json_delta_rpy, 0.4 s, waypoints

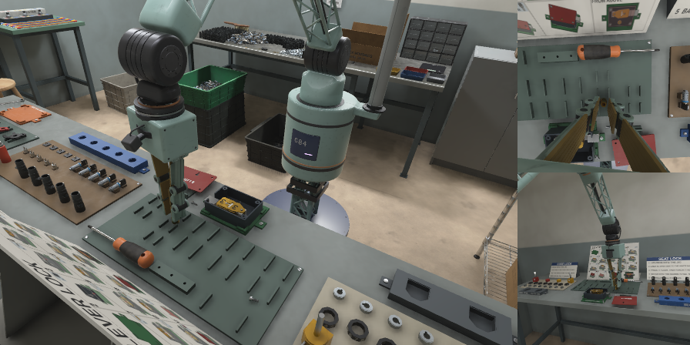R 855 -22 901, 0 0 -100, -19 -98 0, 22. Base. Camera 1242 420 1386, -72 -41 -56, -52 85 5

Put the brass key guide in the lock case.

{"arm": {"position": {"x": 0.3, "y": 0.2, "z": 0.2}, "grip": 0.04}, "base": {"forward": 0.0, "left": 0.1, "turn_left": 0.0}}
